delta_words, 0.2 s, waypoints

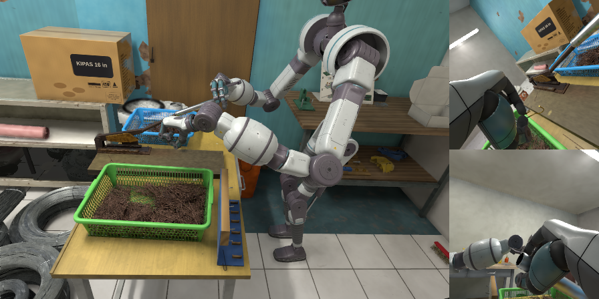R 30 487 1189, 17 47 -87, -38 -78 -50, 24, tips 21 36 153, 30 80 154, 6 81 154. L -179 591 968, -32 94 8, 83 32 -46, 0, tips 24 -44 133, 28 -67 135, 8 -55 81. Base. Camera 816, 4 53 85, 100 -8 0

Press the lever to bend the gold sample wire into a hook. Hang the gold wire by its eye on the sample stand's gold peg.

R right 8 down 22 away 1 tipleft 2 close 4t500503499m500500500 L right 44 up 15 near 28 tipnear 3 cw 7 tipleft 7t501498499i501503498m500500500 B500500500
